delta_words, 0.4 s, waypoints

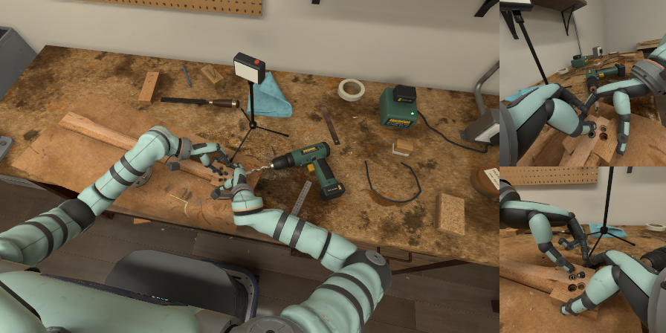R -106 724 332, -64 71 30, 42 -1 91, 67, tips 12 -2 105, 17 78 106, 3 78 106. L -108 686 347, 46 80 -38, -78 16 -60, 10, tips 13 -23 105, 13 -55 105, 5 -37 62. Base. Camera 750, -3 89 45, 100 4 0

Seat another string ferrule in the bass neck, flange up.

R right 0 tipaway 0 close 15t501525500i499480500m500490499 L right 1 near 1 tipaway 17 ccw 2 tipleft 5 open 1t500500500i500500500m500500500 B500500500
